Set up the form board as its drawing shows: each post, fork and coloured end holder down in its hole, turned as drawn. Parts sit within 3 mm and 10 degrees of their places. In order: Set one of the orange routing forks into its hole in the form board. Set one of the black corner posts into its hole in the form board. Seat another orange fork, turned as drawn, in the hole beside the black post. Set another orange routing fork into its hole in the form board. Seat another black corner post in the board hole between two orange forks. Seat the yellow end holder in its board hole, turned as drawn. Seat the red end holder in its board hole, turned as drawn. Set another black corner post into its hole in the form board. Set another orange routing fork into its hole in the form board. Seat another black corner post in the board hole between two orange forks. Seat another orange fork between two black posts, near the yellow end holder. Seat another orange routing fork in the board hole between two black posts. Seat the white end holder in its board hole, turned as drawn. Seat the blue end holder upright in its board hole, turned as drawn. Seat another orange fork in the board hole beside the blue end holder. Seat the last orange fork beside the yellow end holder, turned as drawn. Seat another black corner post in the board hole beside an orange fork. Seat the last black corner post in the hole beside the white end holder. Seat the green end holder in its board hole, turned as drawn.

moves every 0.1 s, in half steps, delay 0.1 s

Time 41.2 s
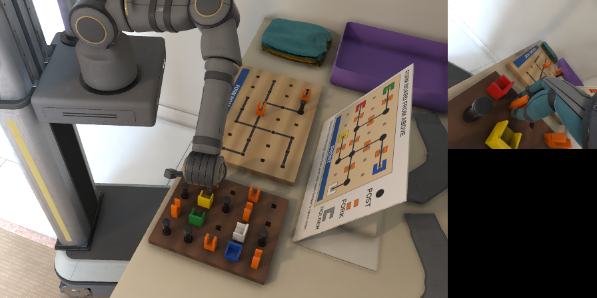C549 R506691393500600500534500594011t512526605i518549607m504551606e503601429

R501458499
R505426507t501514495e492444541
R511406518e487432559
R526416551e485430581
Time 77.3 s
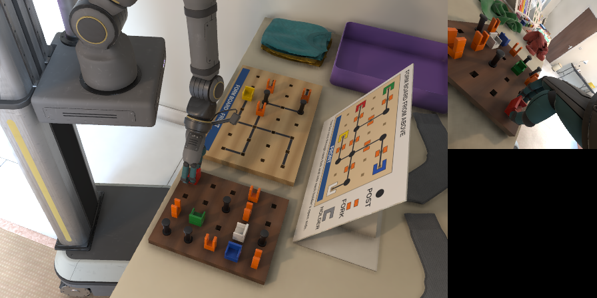C549 R494687397500600500466500406026t513520604i518559605m504559605e485567437

R515404522500472500500i499491498m500493498
R532416554500460500500
R551444583501454501500
R565474606500454503500
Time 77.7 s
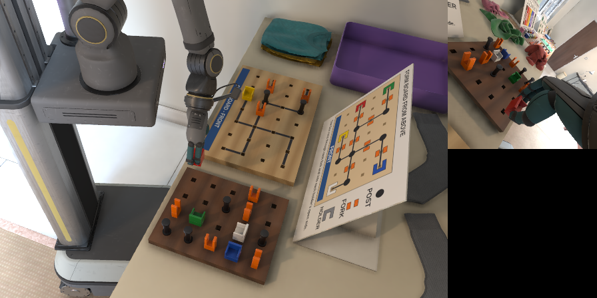C549 R497673402501600500481500402025t513520604i517558605m503558605e470556439

R571492618501454501500
R573500622500454500500
R573502622500452500500
R573504622500452500500
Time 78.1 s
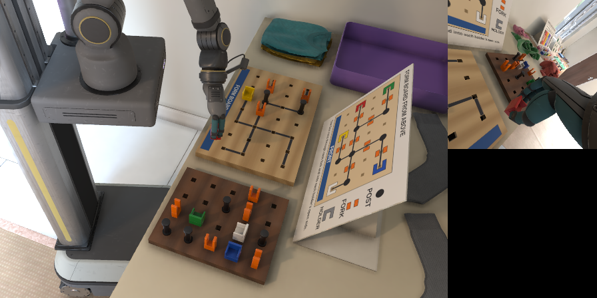C549 R509670421500600500507500400025t513520604i517558605m503558605e467555444

R575502622501452499500
R574504623503452500500
R573502622503454500500
R573502622501454501500
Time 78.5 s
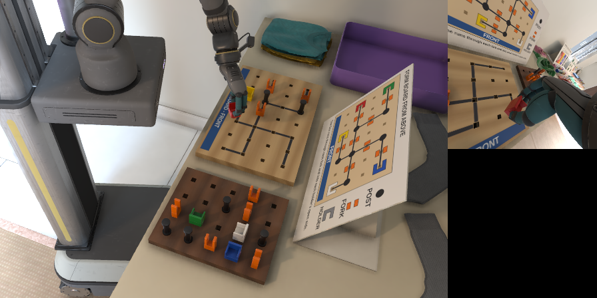C549 R521670441500600500534500406025t513520604i517558605m503558605e470557449

R573502622501454499500
R574502620501452499500t500513497i500492498m500495499
R574502620501452499500
R574502620501452499500e533534544
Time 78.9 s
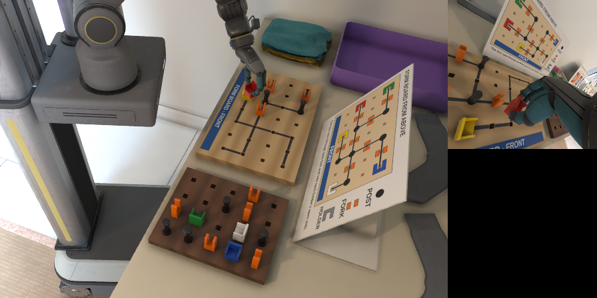C549 R533670462500600500557500418025t513520604i517558605m503558605e475560454

R573502622500452500500
R571502620500452500500
R571506618501452499500
R565524606501454499500
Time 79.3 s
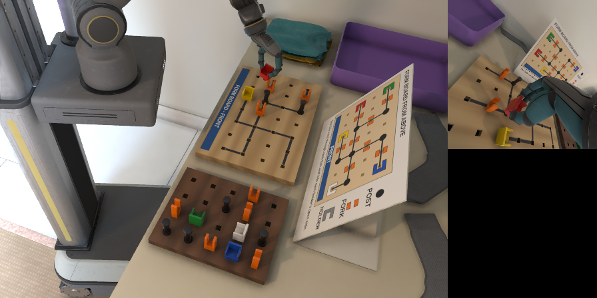C549 R545671482499600499577500437025t513520604i517558605m503558606e481566460

R556546593501454499500
R538560559501458499500
R520562529501464499500
R506550505501476499500
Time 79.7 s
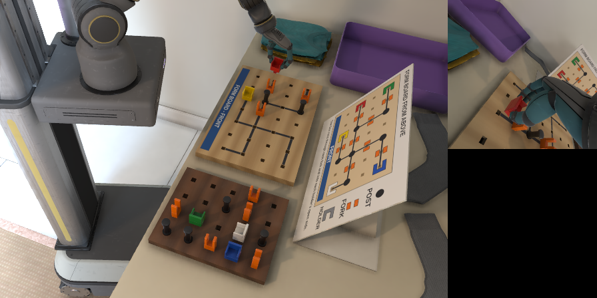C549 R554677496500600499591500458025t513520604i517558605m503558606e487574465

R500538497
R500522497
R501512496
hold
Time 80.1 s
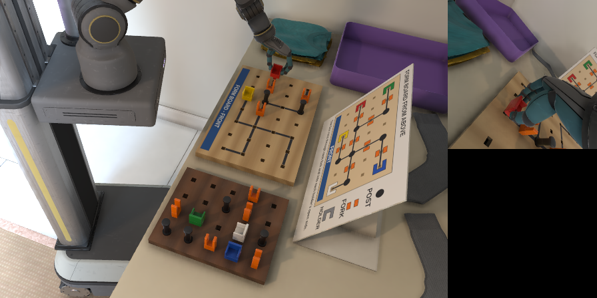C549 R554683497500600500594500465025t513520604i517558605m503558606e489577466

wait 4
R497500497
hold
hold
hold
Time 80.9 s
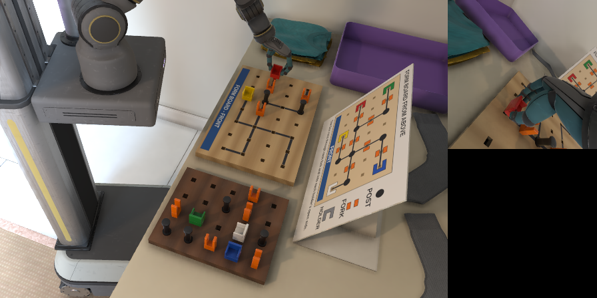C549 R554683497500600500594500465025t513520604i517558605m503558606e489577466

hold
R500504497500498500500
R499508499499494499500
R497512500497492497500
R497514500
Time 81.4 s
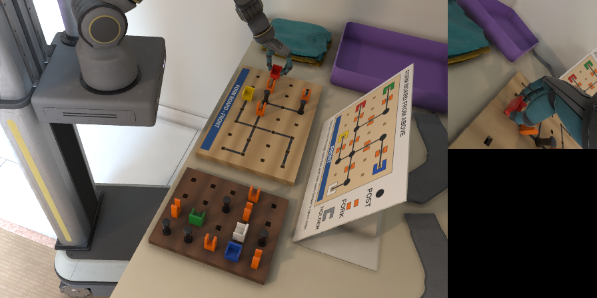C549 R554684497501600500594499467025t513520604i517558605m503558606e489577466

R499514499
R500514497
R500514497
R500514497
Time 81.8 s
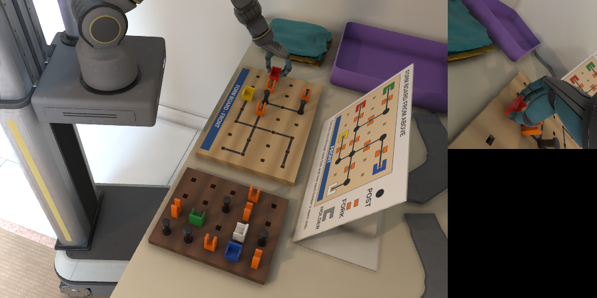C549 R554686497502600499595498469025t513520604i517558605m503558606e490579468

R500516497
R500516497
R500514497
hold
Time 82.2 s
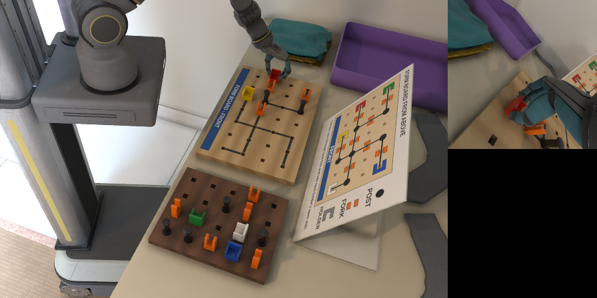C549 R554688497502600498595498469025t513520604i517558605m503558606e490580468

Rt500507499i500496499m500497499
Rt500501500i500499500m500499500
Rt500499500i500501500m500501500
Rt500499500i500502500m500502500
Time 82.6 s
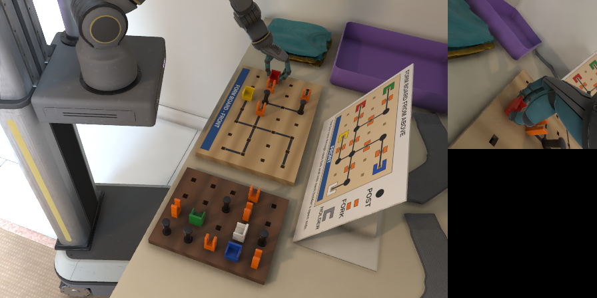C549 R554688497502600499595498469027t513519605i517558605m503558606e491581469

Rt500498500i500503500m500503500
Rt500498500i500503500m500503500
Rt500495500i500505500m500506500
hold
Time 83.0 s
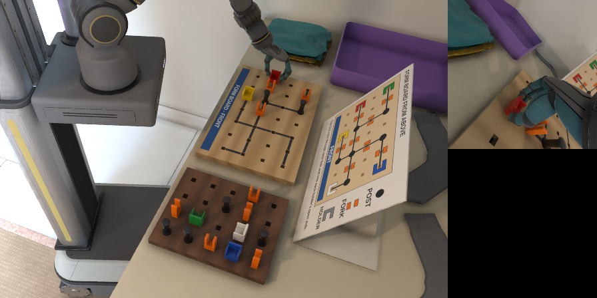C549 R554689497502600499595498469032t513517605i518562605m503561606e491581469

Rt500497500
hold
Rm500500499
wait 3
R500474497
R498446493t500503500i500497500m500498500
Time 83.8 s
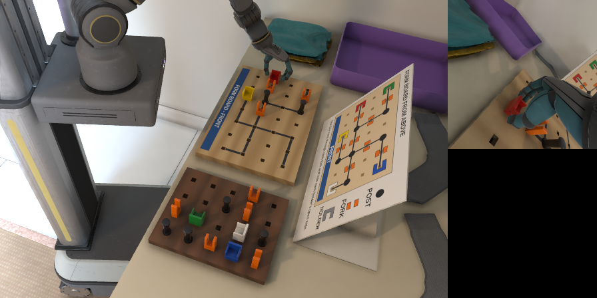C549 R554688497502600499595498469039t513513605i518565605m503565605e491581469

R496424466t500506500i500495500m500495500
R490424431i500495500
R487446396i500496500m500496500
R484470373501502501500t500504499i500497500m501499500
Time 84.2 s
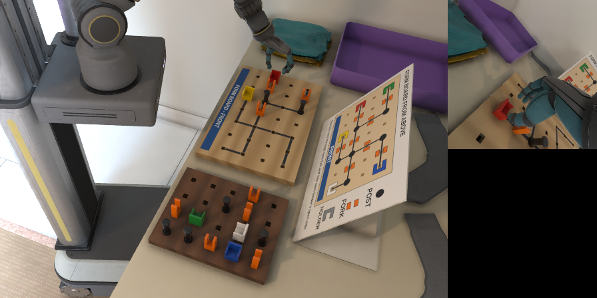C549 R553678493502600499595498469031t513517605i518561605m503562605e487573464

R481492362t500501500i500499500m500499500
R480500356
R480504356m500499500
R480504356
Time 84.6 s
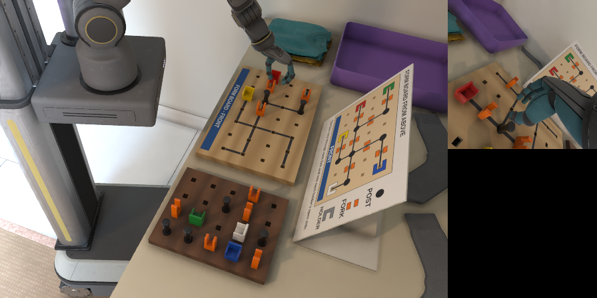C549 R550674472502600499595498468027t513520605i517559605m503560605e482565455

R480504356
R480504356
R480504356
R480504356
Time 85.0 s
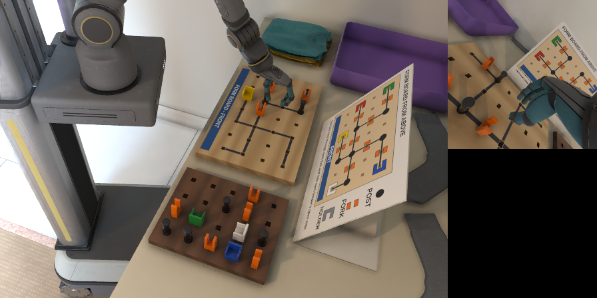C549 R547674449501600499595499468027t513519605i518559605m503559605e479562447

R479504355499502501500
R479504355
R480504354
R480504354501500501500
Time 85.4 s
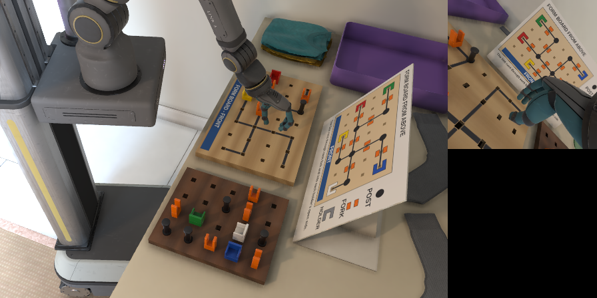C549 R544674426501600499594499467027t513519605i518559605m503559605e477561433

R480504354
R479504355
R479504355
R480502354500502500500
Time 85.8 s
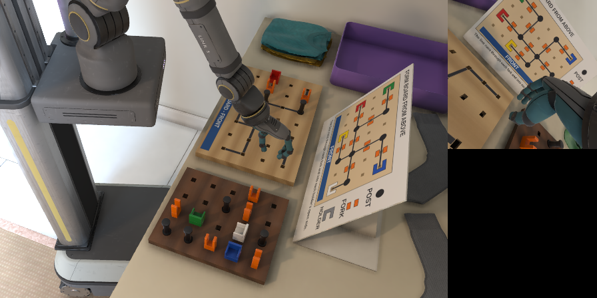C549 R541675403500600500594500467027t513519605i518559605m503559605e472564417

R480502354
R482504355
R482508358
R482510363
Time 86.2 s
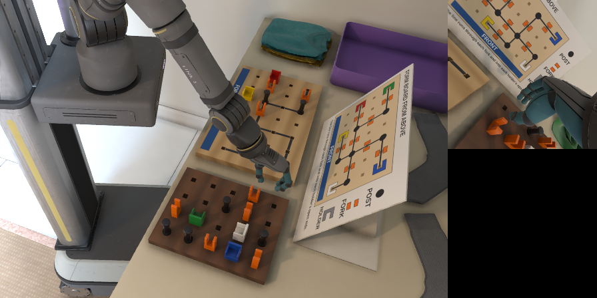C549 R537675380500600500594500466027t513519605i518559605m503559605e464569403

R483514383500502500500
R488516407
R490518437
R497518459
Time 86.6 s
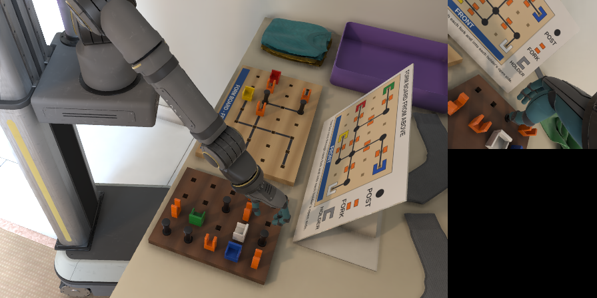C549 R534676360500600500594500466027t513519605i518559605m503559605e458578392

R498514476
hold
hold
hold
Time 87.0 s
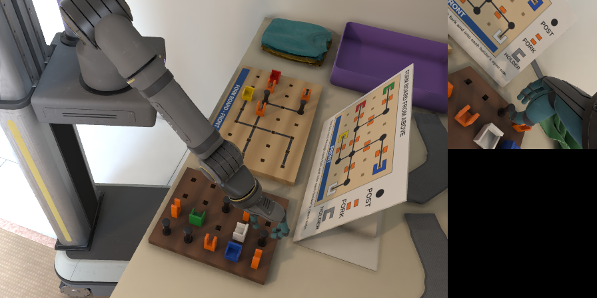C549 R533678355500600500594500466027t513519605i518559605m503559605e457581389

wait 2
R503504500
R504504498
hold
R503504497
hold
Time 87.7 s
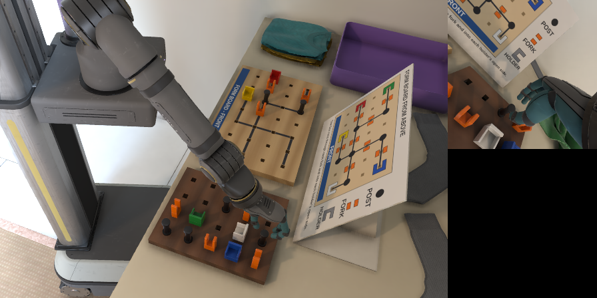C549 R534678355500600500594500466027t513519605i518559605m503559605e457581389

hold
R501520499
R501536499
R501546499
R503542497t500504500i500497500m500498500
R503532497t500506500i500495500m500496500
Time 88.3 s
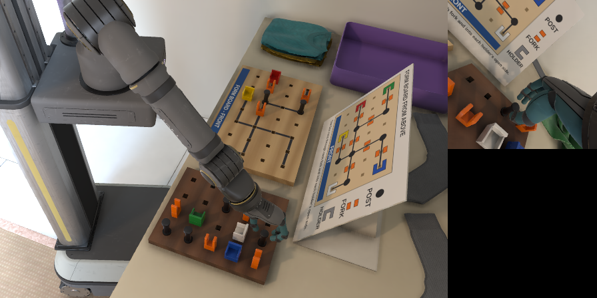C549 R534682355500600500594500466027t513519605i518559605m503559605e458584388

R501524496i500495500m500496500
Rt500505500i500495500m500496500
Rt500505500i500495500m500496500
Rt500505500i500495500m500496500
